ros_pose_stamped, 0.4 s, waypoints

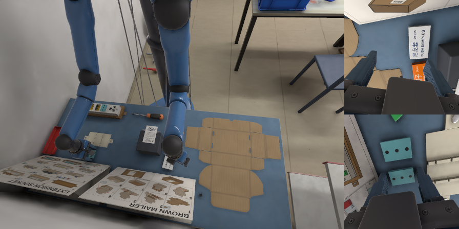R 585 -93 17, 0 0 -100, -93 -36 0, 57. L 388 360 107, 0 0 -100, 0 -100 0, 94. Base. Camera 504 496 921, -34 -30 -89, -50 86 -10
right_pose: {position: {x: 0.5855, y: -0.0935, z: 0.0171}, orientation: {x: 0.824, y: -0.567, z: 0.001, w: 0.000}}
right_gripper: {position: 0.0570}
left_pose: {position: {x: 0.3878, y: 0.3597, z: 0.1069}, orientation: {x: 1.000, y: 0.000, z: 0.000, w: 0.000}}
left_gripper: {position: 0.0940}
base: {forward: 0.0000, left: 0.0000, turn_left: 0.000}

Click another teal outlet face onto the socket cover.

right_pose: {position: {x: 0.5857, y: -0.0935, z: 0.0172}, orientation: {x: 0.824, y: -0.567, z: 0.001, w: 0.000}}
right_gripper: {position: 0.0170}
left_pose: {position: {x: 0.3876, y: 0.3597, z: 0.1069}, orientation: {x: 1.000, y: 0.000, z: 0.000, w: 0.000}}
